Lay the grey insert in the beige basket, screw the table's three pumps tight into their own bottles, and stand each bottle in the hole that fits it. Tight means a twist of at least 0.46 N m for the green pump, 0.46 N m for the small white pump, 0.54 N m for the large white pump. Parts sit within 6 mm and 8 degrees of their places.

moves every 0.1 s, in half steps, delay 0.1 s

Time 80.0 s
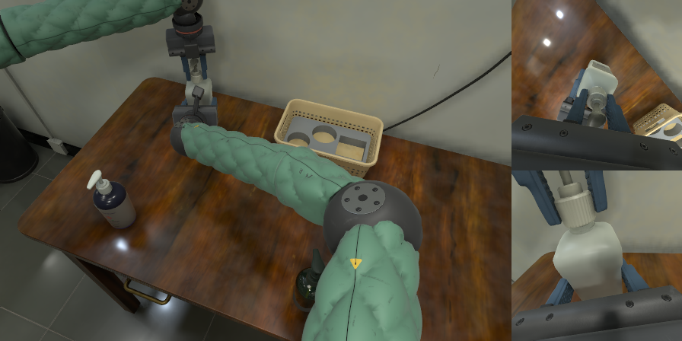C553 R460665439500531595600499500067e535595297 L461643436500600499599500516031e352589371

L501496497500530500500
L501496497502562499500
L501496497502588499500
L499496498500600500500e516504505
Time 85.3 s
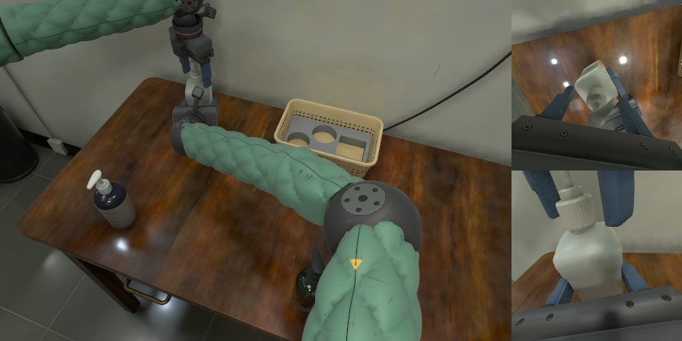C553 R460665439500531595600499500067e535595297 L461644436500600500577500436076e351587371

L501498497500394500500e516506505
L501496497500394500500
L499494498500394500500
L500496496500394500500e510508502
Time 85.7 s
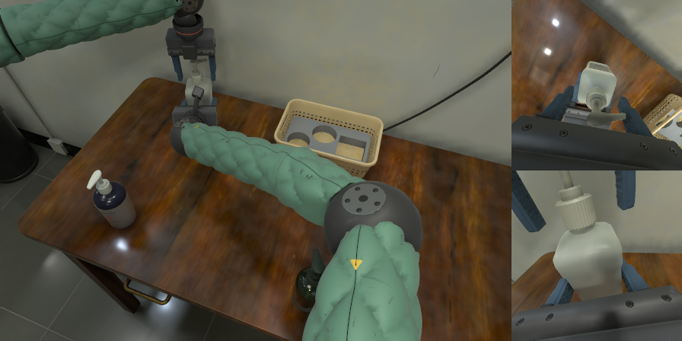C553 R460665439500531595600500500067e535595297 L461644436500600500599500510076e352588371

L500496496500392500500
L501494497500394500500
L501498497500392500500e513512502
L501496497502394499500
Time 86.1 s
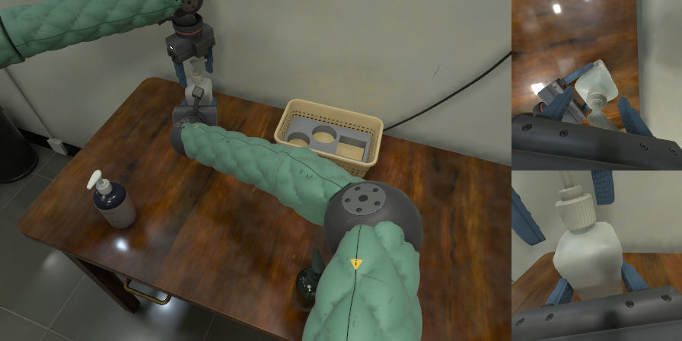C553 R460665439500531595600500500067e535595297 L461644436500600499564500577076e352589371

L501496497500408500500e516504505
L500496496500424500500
L501494497500456500500
hold
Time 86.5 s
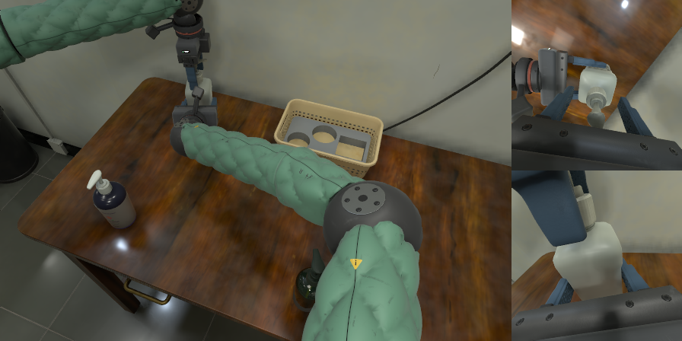C553 R460665439500531595600500500067e535595297 L461644436500600500500500600076e351589371

hold
L500496496500500500460
L500496496500500500460
L499496498502500499460
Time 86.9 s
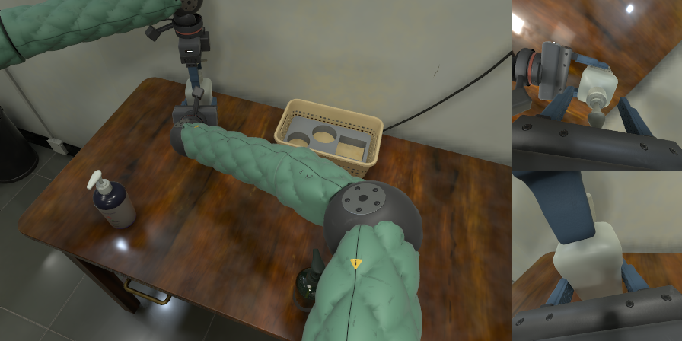C553 R460665439500531595600500500067e535595297 L461644436500600499493501600076e351589371

L499496498502502499460
L501496497501502502461
hold
hold
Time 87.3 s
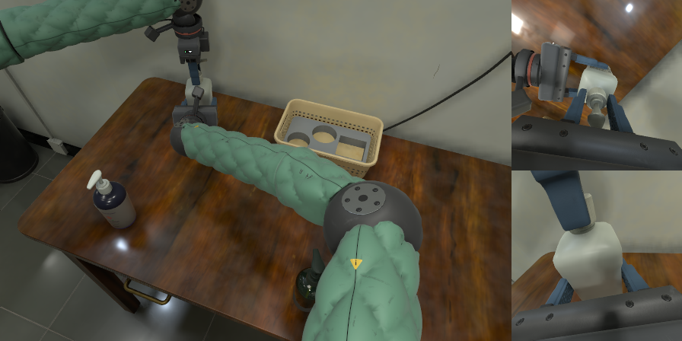C553 R460665439500531595600500500067e535595297 L461644436500600500494500600032e351589371

hold
L500496496500504500500
L500496496500528500500
L501496497500560500500
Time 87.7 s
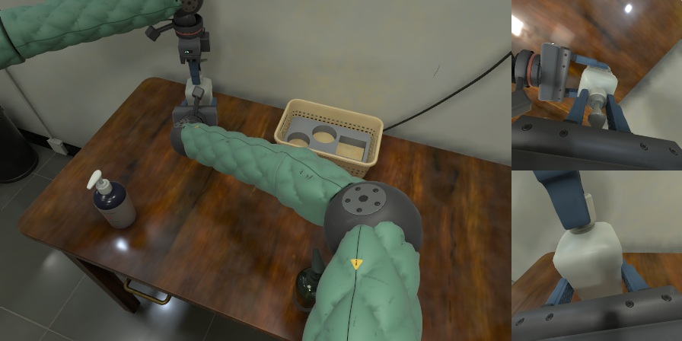C553 R460665439500530595600500500067e535595297 L461644436500600500497500600031e351589371

L501496497500586500500e516504505
L501496497500600500500
L501496497500604500500
L501496497500606500500e516502505
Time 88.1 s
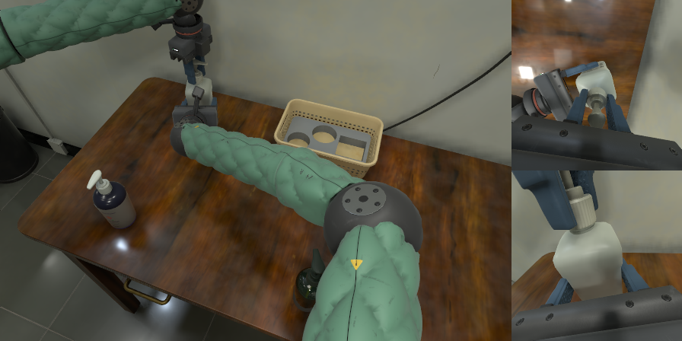C553 R460665439500530595600500500067e535595297 L461644436500600500558500581031e351589371

L501496497500606500500
L500496496500610500500
L500496496500606500500e516504505
L501496497500608500500
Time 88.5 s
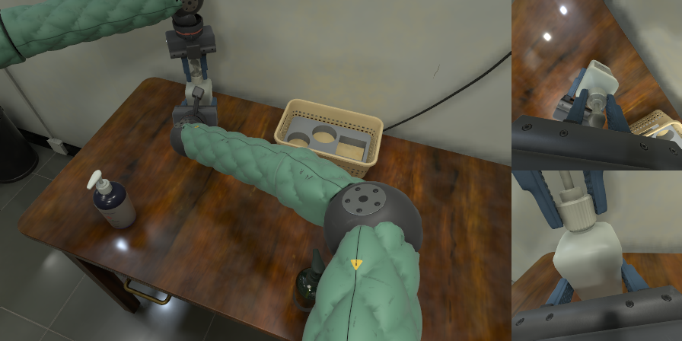C553 R460665439500530595600500500067e535595297 L461644436500600500599500517031e352589371

L501496497500608500500
L501498497502608499500e513506504
L501496497501606497500
L501496497502608499500
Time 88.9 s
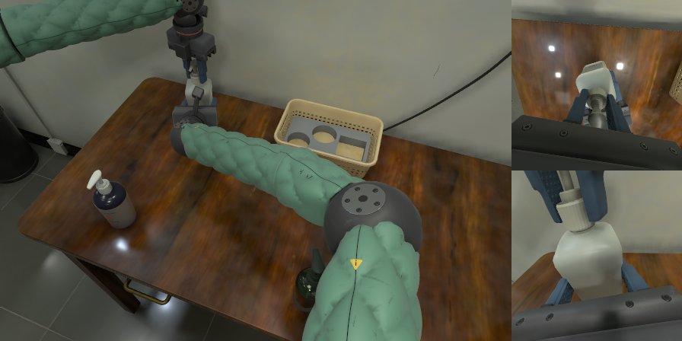C553 R460665439500530595600499500067e535595297 L461644436500600500581500442031e352588371

L501496497500608500500e516502505
L501496497500608500500
L501496497501606497500
L500496496501604497500e511506503
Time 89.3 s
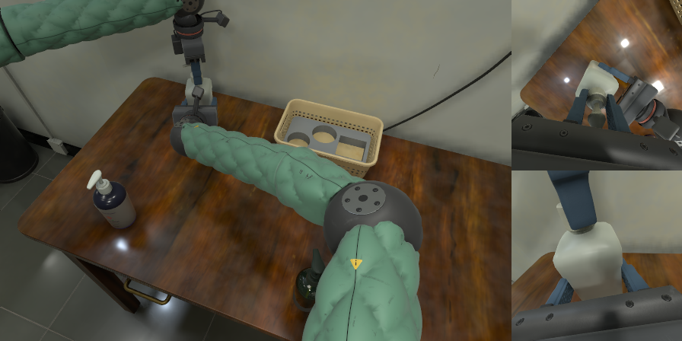C553 R460665439500531595600499500067e535595297 L461644436499600500515500401031e352587371

L500496496500604500500
L501496497500608500500
L501498497499608498500e513504504
L501496497499608498500
